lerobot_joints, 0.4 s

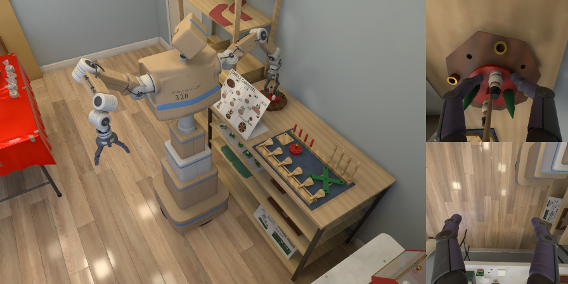R joints -6 133 0 103 -70 39 23, 287 -520 345, 0 0 -100, 0 100 0, 126, tips 0 -74 146, 0 74 147. L joints 57 114 -125 75 -22 30 -32, -26 712 72, 9 -3 -100, 12 99 -2, 49, tips 0 33 146, 0 -33 146. Torso joints 564. Base. Camera 1318 -619 1417, -59 37 -72, 51 86 2
{"right_j1.pos": -6.0, "right_j2.pos": 132.6, "right_j3.pos": 0.3, "right_j4.pos": 103.4, "right_j5.pos": -70.3, "right_j6.pos": 39.0, "right_j7.pos": 23.1, "right_grip.pos": 100, "right_thumb_x.pos": 0.0, "right_thumb_y.pos": -74.4, "right_thumb_z.pos": 146.1, "right_index_x.pos": 0.0, "right_index_y.pos": 73.7, "right_index_z.pos": 146.7, "left_j1.pos": 57.5, "left_j2.pos": 114.0, "left_j3.pos": -125.1, "left_j4.pos": 74.9, "left_j5.pos": -22.3, "left_j6.pos": 30.3, "left_j7.pos": -32.0, "left_grip.pos": 39, "left_thumb_x.pos": 0.0, "left_thumb_y.pos": 32.8, "left_thumb_z.pos": 145.7, "left_index_x.pos": 0.0, "left_index_y.pos": -32.8, "left_index_z.pos": 146.1, "t1.pos": 563.7, "forward.pos": 0.0, "left.pos": 0.0, "turn_left.pos": 0.0}

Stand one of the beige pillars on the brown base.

{"right_j1.pos": -6.0, "right_j2.pos": 132.6, "right_j3.pos": 0.3, "right_j4.pos": 103.4, "right_j5.pos": -70.3, "right_j6.pos": 39.0, "right_j7.pos": 23.1, "right_grip.pos": 100, "right_thumb_x.pos": 0.0, "right_thumb_y.pos": -74.4, "right_thumb_z.pos": 146.1, "right_index_x.pos": 0.0, "right_index_y.pos": 73.6, "right_index_z.pos": 146.8, "left_j1.pos": 55.5, "left_j2.pos": 115.1, "left_j3.pos": -122.4, "left_j4.pos": 75.8, "left_j5.pos": -23.4, "left_j6.pos": 30.8, "left_j7.pos": -32.4, "left_grip.pos": 39, "left_thumb_x.pos": 0.0, "left_thumb_y.pos": 33.2, "left_thumb_z.pos": 145.7, "left_index_x.pos": 0.0, "left_index_y.pos": -32.6, "left_index_z.pos": 146.1, "t1.pos": 563.8, "forward.pos": 0.0, "left.pos": 0.0, "turn_left.pos": 0.0}
